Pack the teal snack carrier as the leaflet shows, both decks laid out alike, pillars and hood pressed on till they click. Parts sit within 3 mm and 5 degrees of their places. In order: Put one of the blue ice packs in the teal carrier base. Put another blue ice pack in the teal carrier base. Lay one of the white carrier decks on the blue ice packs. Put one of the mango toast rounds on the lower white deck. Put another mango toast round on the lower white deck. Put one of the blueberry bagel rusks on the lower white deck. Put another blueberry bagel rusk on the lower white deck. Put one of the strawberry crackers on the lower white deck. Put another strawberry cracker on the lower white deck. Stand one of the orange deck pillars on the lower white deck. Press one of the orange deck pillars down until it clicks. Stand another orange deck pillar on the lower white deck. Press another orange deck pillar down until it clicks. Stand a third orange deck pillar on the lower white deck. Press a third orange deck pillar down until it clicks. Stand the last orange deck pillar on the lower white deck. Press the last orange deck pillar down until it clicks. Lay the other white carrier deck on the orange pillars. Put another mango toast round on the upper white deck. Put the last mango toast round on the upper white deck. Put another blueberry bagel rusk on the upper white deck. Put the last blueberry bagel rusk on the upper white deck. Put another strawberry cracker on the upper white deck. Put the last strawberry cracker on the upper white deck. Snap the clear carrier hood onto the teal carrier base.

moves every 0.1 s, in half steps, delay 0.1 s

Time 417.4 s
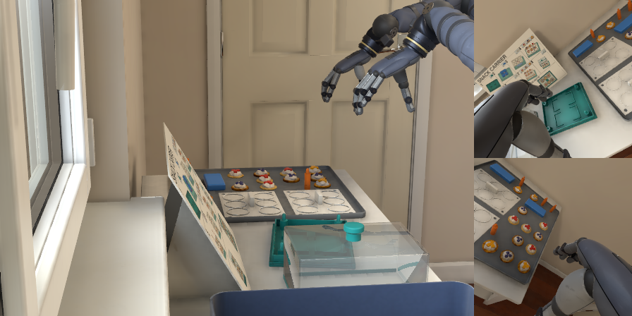C515 R576600803500600500400500493096t515488623i521606624m504606625r487607622l472604602e669536845 L579583678500600500600500507096t515512623i521394624m504394625r487393622l472396602e621551602

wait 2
R503500500499502498500
R506500498497504500500e505510503
R509500498496504498500e508520506
R512498495495506497500e508528509
R513498491495508497500e508528509
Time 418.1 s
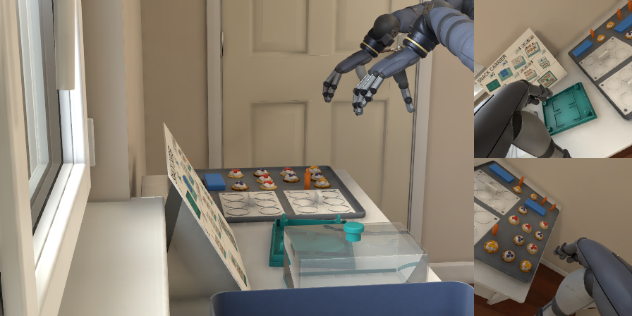C515 R577600803501600497400501496096t515488623i521606624m504606625r487607622l472604602e670538845 L579583678500600500600500507096t515512623i521394624m504394625r487393622l472396602e621551602

R514498485492508497500e505536509
R514498483490508495500e504542510
R514498477490508495500e501546510
R516496470490508495500e492548507
R515494466490506495500e487554506
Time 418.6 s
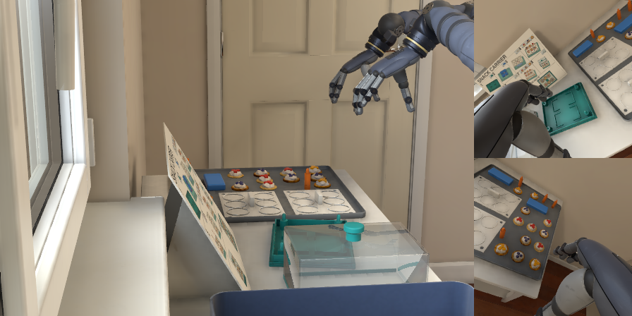C515 R582600796505599488400506504096t515488623i521606624m504606625r487607622l472604602e670551848 L579583678500600500600500507096t515512623i521394624m504394625r487393622l472396602e621551602

R514490459493504495500e477554504
R512488453495504497500
R511484451496502495500
R511480451e452540494
R511476451502498499500e451526492
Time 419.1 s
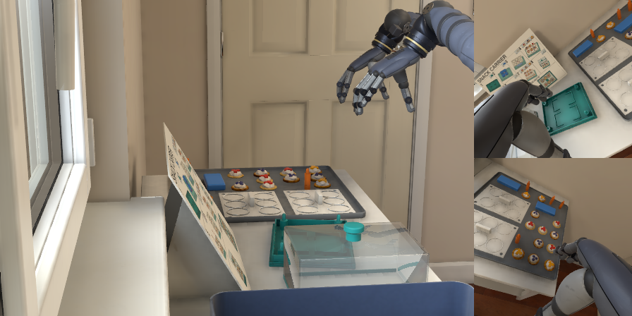C515 R585596785508598483401509507096t515488623i521606624m504606625r487607622l472604602e664562848 L579583678500600500600500507096t515512623i521394624m504394625r487393622l472396602e621551602

R511474451506498500500e447516490
R510472454507498502500e444512487
R510472460507498502500e449504486
R511472467508498503500e450498482
R509472471510498505500e453492482
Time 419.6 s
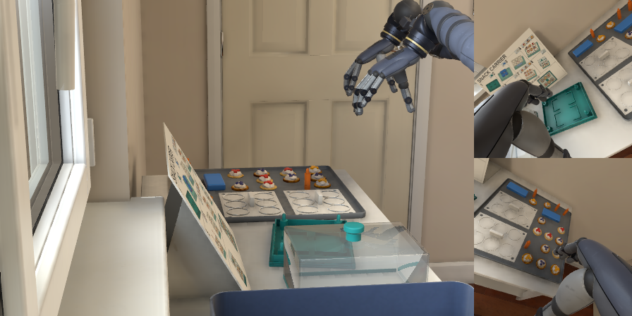C515 R588589773506599488400507506096t515488623i521606624m504606625r487607622l472604602e650567844 L579583678500600500600500507096t515512623i521394624m504394625r487393622l472396602e621551602

R510474475510498505500e459488483
R509476479510498505500e464488486
R507480483510500505500e468488488
R506484489508500503500e477490491
R505488493505500503500e485490492
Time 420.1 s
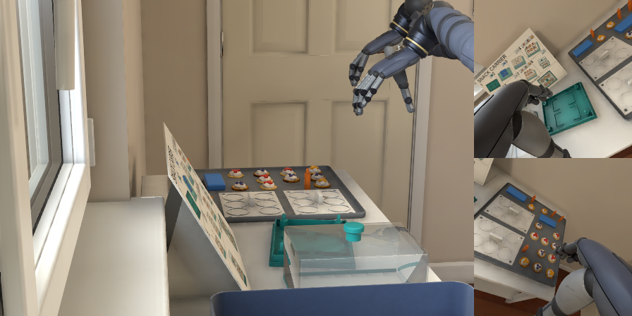C515 R590583768501600498400501505096t515488623i521606624m504606625r487607622l472604602e639564840 L579583678500600500600500507096t515512623i521394624m504394625r487393622l472396602e621551602

R503492497e493492495
R502496499501500502500
R500500500
hold
hold
hold
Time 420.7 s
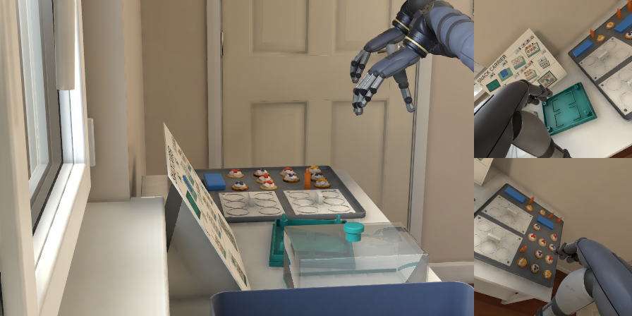C515 R591581768500600500400500505096t515488623i521606624m504606625r487607622l472604602e637562839 L579583678500600500600500507096t515512623i521394624m504394625r487393622l472396602e621551602

B508500506
B523500516
B537501528
R485506495 B547502535
L492506494 B551502537
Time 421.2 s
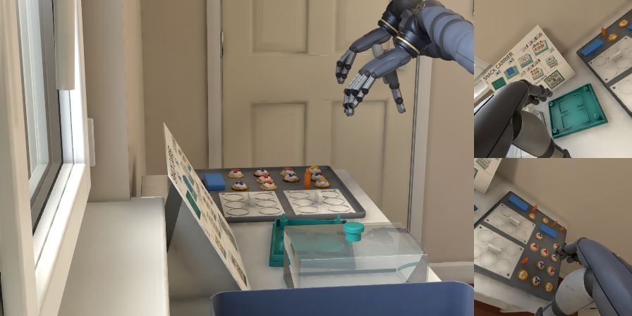C515 R572581758500600500400500497096t515488623i521606624m504606625r487607622l472604602e613562833 L568582668500600500599500515096t515512623i521394624m504394625r487393622l472396602e615551595

B547501533
L506496500 B537501526
B522500516
R508496503 L507496505
hold
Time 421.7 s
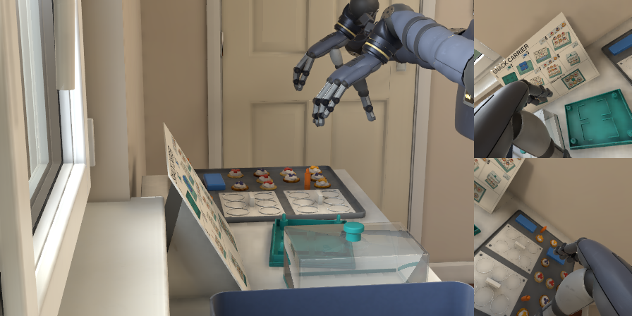C515 R552582745500600500401500489096t515488623i521606624m504606625r487607622l472604602e587562823 L554583655501600500597499523096t515512623i521394624m504394625r487393622l472396602e608551587

hold
hold
hold
hold
hold
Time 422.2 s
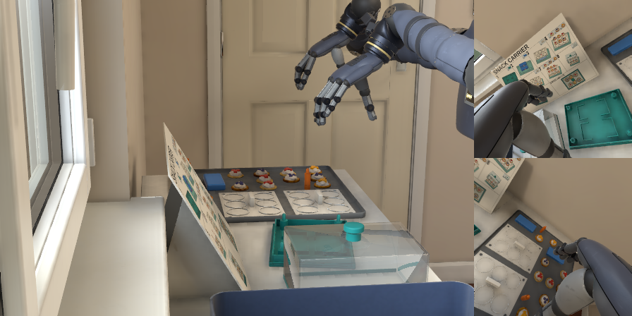C515 R553581746500600500401500490096t515488623i521606624m504606625r487607622l472604602e588562824 L555583656500600500597500523096t515512623i521394624m504394625r487393622l472396602e608551587

hold
R500504500 L500504500
R499516498e500516500 L499516498e500516500
R500530500e500532500 L500530500e500530500
R500536500e500538500 L500536500e500538500
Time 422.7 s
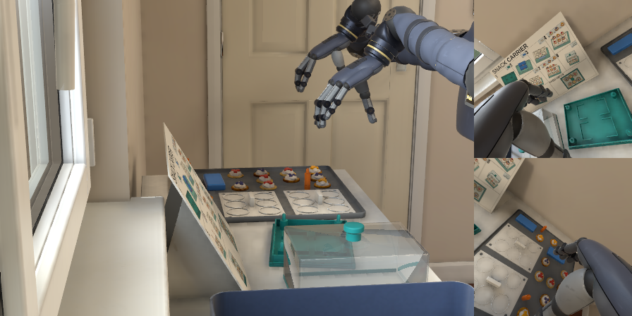C515 R553584746500600500401500490096t515488623i521606624m504606625r487607622l472604602e588563824 L555585656500600500597500523096t515512623i521394624m504394625r487393622l472396602e608552587

R500528500e500530500 L500528500e500530500
R500514500e499514498 L500514500
hold
hold
hold
